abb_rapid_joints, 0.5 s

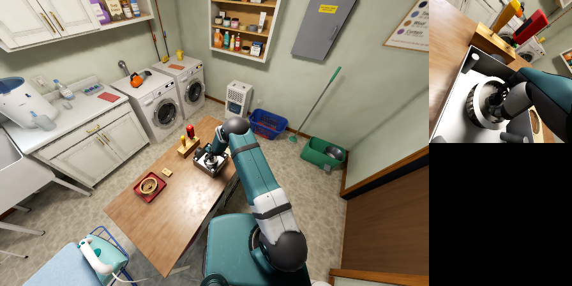R joints -23 64 95 -11 -8, 592 239 75, -3 -11 -99, 87 50 -8, 21, tips 15 22 124, 15 72 126, 6 43 72. Torso joints 869. Base. Camera 16 178 955, 63 4 -78, 6 -100 0
MoveAbsJ [-23.2,63.9,94.6,-11.4,-8.3], vmax, fine, tool0;
g_MoveTo 20.7;
Set_thumb [14.9,22.2,124.4];
Set_index [15.2,72.4,125.7];
Set_middle [6.4,43.4,71.6];
Set_torso [868.9];
Set_base [0.0,0.0,0.0];

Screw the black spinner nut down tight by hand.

MoveAbsJ [-26.6,66.4,103.7,-39.1,-59.1], vmax, fine, tool0;
Set_thumb [15.1,22.7,124.2];
Set_index [15.2,72.3,125.6];
Set_middle [6.5,43.4,74.4];
